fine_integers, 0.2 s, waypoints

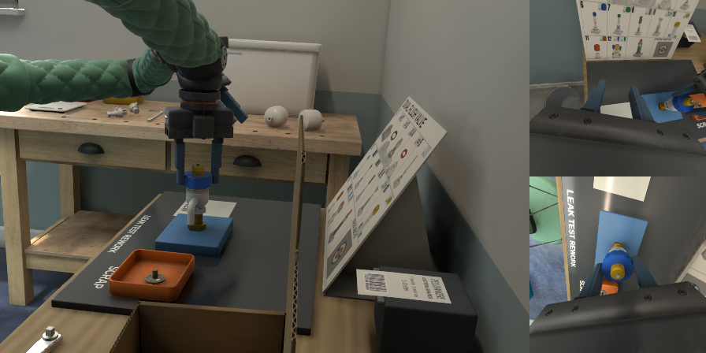R 629 -61 129, 0 0 -100, 97 25 0, 50. L 696 129 205, 66 -36 -66, -47 -88 0, 42. Base. Camera 669 -1022 396, 8 96 -26, 100 -7 5
62897,-6100,12945,-19284,-24793,27,4981,69568,12933,20479,26100,-6555,11842,4181,0,0,0

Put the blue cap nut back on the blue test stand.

62888,-6100,12818,-21638,-22762,35,4007,69555,12964,20455,26114,-6568,11838,4181,5,10,2
